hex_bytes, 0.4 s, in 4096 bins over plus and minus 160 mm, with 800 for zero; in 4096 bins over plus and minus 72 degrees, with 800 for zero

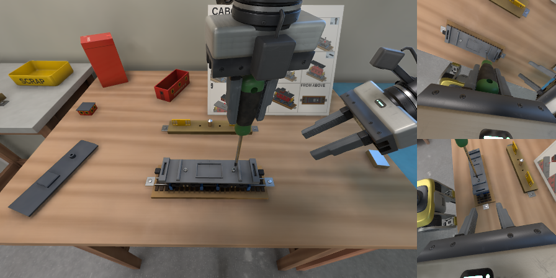R 201 255 221, -71 71 3, 5 0 100, 43. L 56 171 207, 1 100 -1, 99 -1 17, 32. Base. Head 0 48. Camera 387, 0 74 67, 100 0 0

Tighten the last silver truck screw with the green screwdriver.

8008008008008008009CB8067E589B8008007A1CD2800800800800800
